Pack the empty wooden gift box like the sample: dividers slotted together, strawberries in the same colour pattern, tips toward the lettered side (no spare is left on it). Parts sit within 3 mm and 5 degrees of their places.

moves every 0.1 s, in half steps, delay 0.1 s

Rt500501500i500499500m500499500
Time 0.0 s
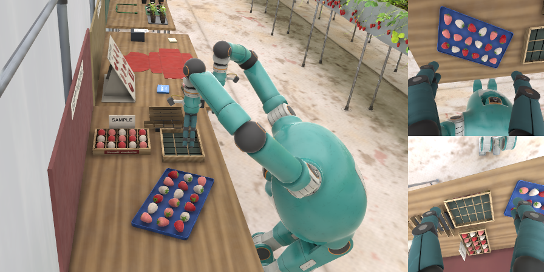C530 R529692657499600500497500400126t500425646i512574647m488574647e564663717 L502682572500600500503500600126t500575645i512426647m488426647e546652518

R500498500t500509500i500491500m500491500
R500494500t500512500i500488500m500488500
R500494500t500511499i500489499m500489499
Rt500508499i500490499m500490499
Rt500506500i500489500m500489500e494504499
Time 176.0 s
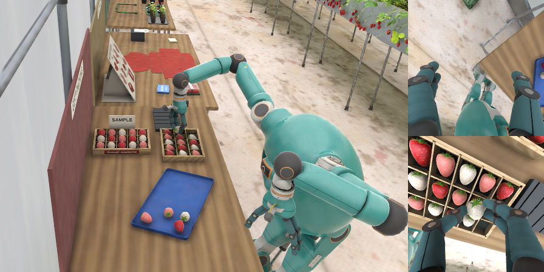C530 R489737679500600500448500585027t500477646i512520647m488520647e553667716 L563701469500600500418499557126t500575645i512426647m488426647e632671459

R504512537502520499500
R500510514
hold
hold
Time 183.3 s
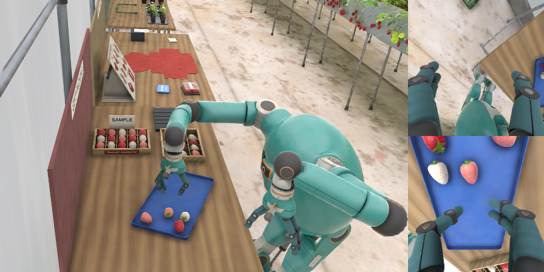C530 R490739558501600502402500520046t500468645i512531647m488531647e500693633 L563701469500600500418500557126t500575645i512426647m488426647e632671459

R495512430496474501500
R496520463497486500500
R496516488
R499506498498500501500
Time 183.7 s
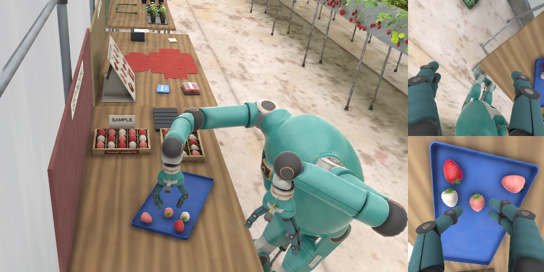C530 R489741545501600500400501503046t500468645i512531647m488531647e504694618 L563701469500600500418500557126t500575645i512426647m488426647e632671459

hold
hold
R501516502t500504500i500495500m500496500e498502504
R501532502500502500500t500505500i500494500m500495500e499510506
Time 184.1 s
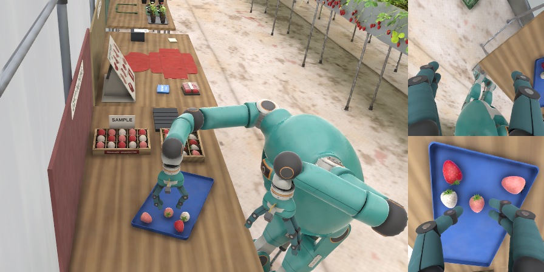C530 R489742545500600500400500503046t500468645i512531647m488531647e504694618 L563701469500600500418500557126t500575645i512426647m488426647e632671459

R501536502t500505500i500494500m500495500
R501528502t500505500i500494500m500495500
R501518502t500505500i500494500m500495500
R500504500t500505500i500494500m500495500
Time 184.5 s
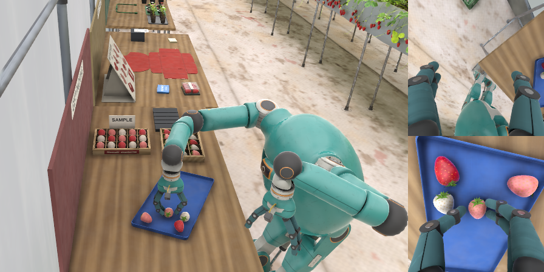C530 R489749545500600500400500504033t500474645i512524647m488525647e504697619 L563701469500600500418500557126t500575645i512426647m488426647e632671459

Rt500505500i500494500m500495500
Rt500500499i500494499m500495500
Rt500502499i500497499m500498499
Rm500499499
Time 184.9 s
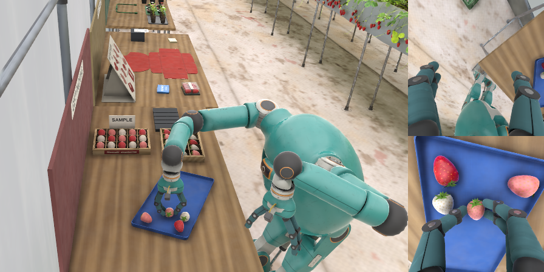C530 R489749545500600500400500504027t500476646i512519647m488521647e504697619 L563701469500600500418500557126t500575645i512426647m488426647e632671459

Ri500499499
hold
hold
R500496500
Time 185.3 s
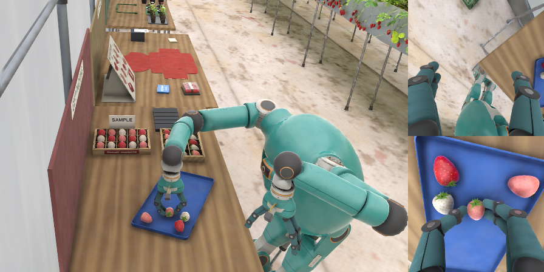C530 R489749545500600500400500504027t500476645i512519647m488521647e504697619 L563701469500600500418500557126t500575645i512426647m488426647e632671459

R500478500
R500460503
R501452519500504500500
R504454544500510500500
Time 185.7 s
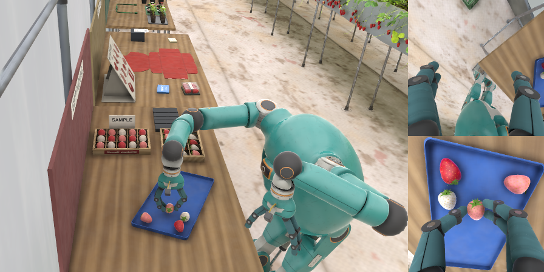C530 R489743546500600500400500505027t500477645i512519647m488521647e504695619 L563701469500600500418500557126t500575645i512426647m488426647e632671459

R507466580500520500500
R511484610502526499500e479494610
R513496623502528499500e487498624
R515500626500530500500e497500624
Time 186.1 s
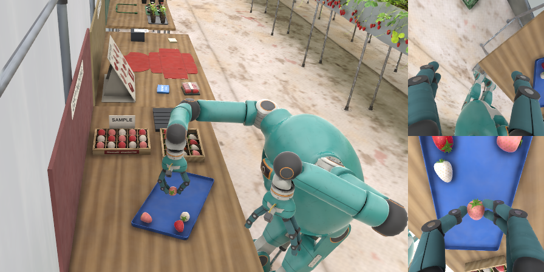C530 R491737565499600500402500520027t500477645i512519647m488521647e500692635 L563701469500600500418500557126t500575645i512426647m488426647e632671459

R515500626500530500500e508498626
R513500627500530497500e518498624
R513500627500530497500e530492623
R512500628502530499500e543484624
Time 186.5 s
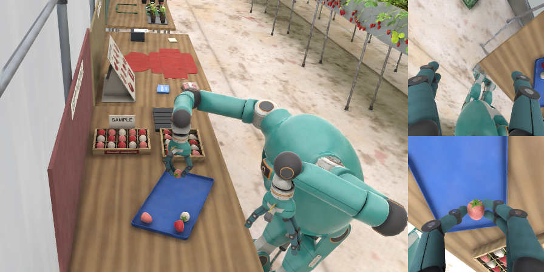C530 R494737593499600499409500541027t500477645i512519647m488521647e501692663 L563701469500600500418499557126t500575645i512426647m488426647e632671459

R513498627502530499500
R515498626502528499500
R513500627502528499500
R512498626502530499500
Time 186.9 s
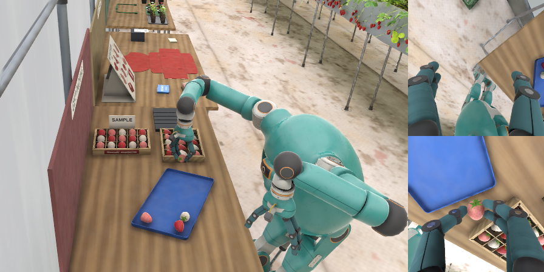C530 R497737621499600500420500560027t500477645i512519647m488521647e513688690 L563701469500600500418499557126t500575645i512426647m488426647e632671459

R512498626502530499500
R513498627502528499500
R513498627500528500500
R513498627500530500500
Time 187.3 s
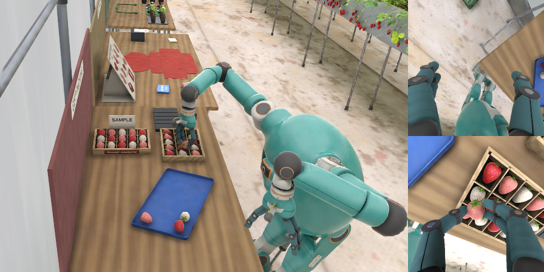C530 R500737649500600500436500577027t500477645i512519647m488521647e536678711 L563701469500600500418499557126t500575645i512426647m488426647e632671459

R512498626500530500500e612444527
R512498626502530499500
R512498621502528499500
R512500611503526500500
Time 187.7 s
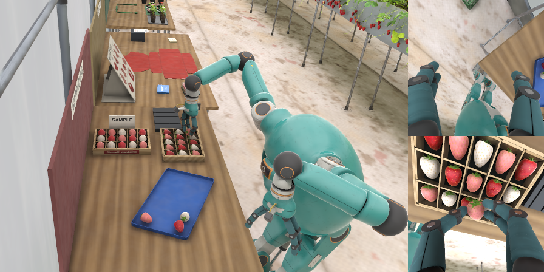C530 R502737676500600500455500589027t500477645i512519647m488521647e561665717 L563701469500600500418499557126t500575645i512426647m488426647e632671459

R509506579501518502500
R505512545500510500500
R501510519
R499504506
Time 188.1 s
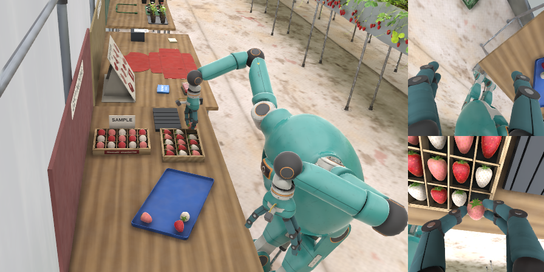C530 R504738691500600499466501594027t500477645i512519647m488521647e571660717 L563701469500600500418500557126t500575645i512426647m488426647e632671459

R500500500503500500500
hold
R500500500500500500500
hold
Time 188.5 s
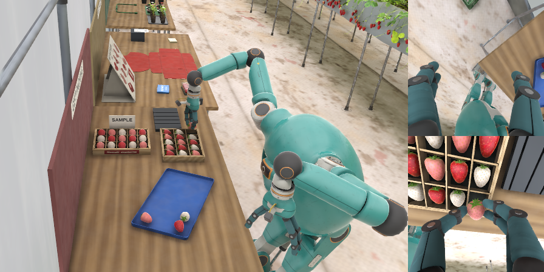C530 R504739691500600500466499594027t500477645i512519647m488521647e571660717 L563701469500600500418500557126t500575645i512426647m488426647e632671459

R500500500
R500502500
R500514500i500499500
R501526502
R501528502
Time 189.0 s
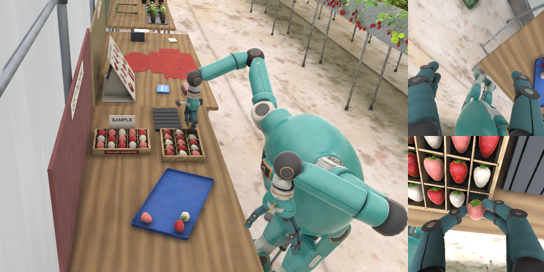C530 R504740692500600500466500594027t500477645i512519647m488521647e571660717 L563701469500600500418500557126t500575645i512426647m488426647e632671459

R498522501t500502500
R500512500
R500504500
hold
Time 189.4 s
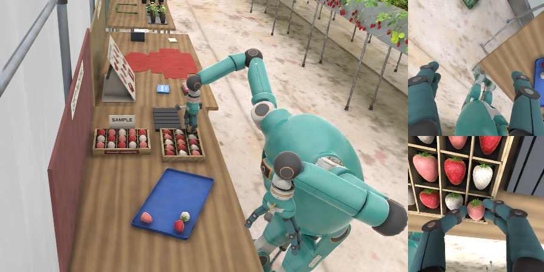C530 R504745692500600500466500594027t500477646i512520647m488522647e569661717 L563701469500600500418500557126t500575645i512426647m488426647e632671459

hold
Rt500499500i500501500m500501500
hold
hold
Rt500499500i500501500m500501500
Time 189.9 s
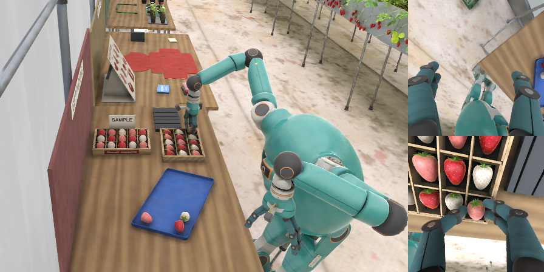C530 R504745692500600500466500594029t500476646i512521647m488522647e569661717 L563701469500600500418500557126t500575645i512426647m488426647e632671459

hold
Rm500501500
Rt500499500i500501500m500501500
Rm500501500
Rm500501500
Ri500501500
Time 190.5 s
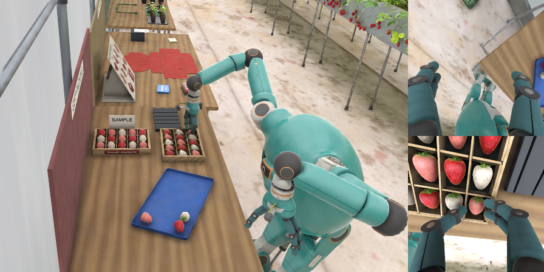C530 R504745692500600500466500594032t500474646i512522647m488524647e569661717 L563701469500600500418500557126t500575645i512426647m488426647e632671459

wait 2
R497478495500502500500t500493500i500509500m500507500
R492454486500504500500t500485500i500517500m500516500e504506502
R480438468500508500500t500478500i500524500m500523500
R469434449500512500500t500475499i500526499m500526499
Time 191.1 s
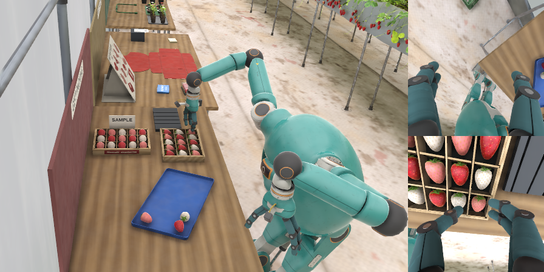C530 R503738690500600500468500595053t500464646i512534648m488534647e570661717 L563701469500600500418500557126t500575645i512426647m488426647e632671459

R464432438500516500500t500473499i500527499m500527499
R461434434500516500500t500473499i500527499m500527499
R461434437500516500500t500481500m500518500
R463436440499516498500t500491500i500510499m500510500
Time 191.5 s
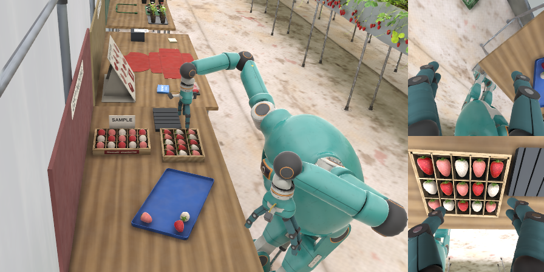C530 R495723676499600500479500598121t500430646i512568647m488568647e560665717 L563701469500600500418500557126t500575645i512426647m488426647e632671459

R471450452499512498500t500497500
R480468465500508500500
R490482482
hold
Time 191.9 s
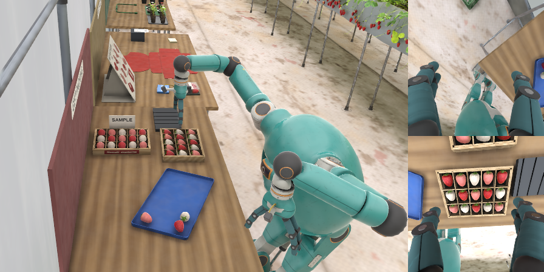C530 R489713667500600500487500599126t500425646i512574646m488574647e546671714 L563701469500600500418500557126t500575645i512426647m488426647e632671459

hold
R500502500
hold
hold
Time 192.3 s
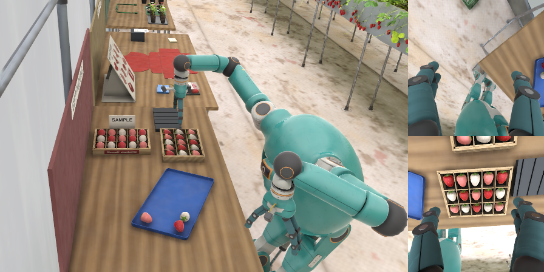C530 R489713667500600500487500599126t500425646i512574646m488574647e545672714 L563701469500600500418500557126t500575645i512426647m488426647e632671459

hold
hold
hold
hold
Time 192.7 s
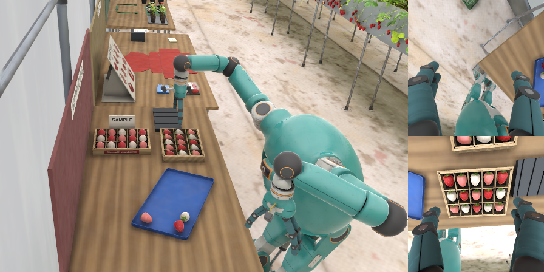C530 R489713667500600500487500599126t500425646i512574646m488574647e545672714 L563701469500600500418500557126t500575645i512426647m488426647e632671459

done
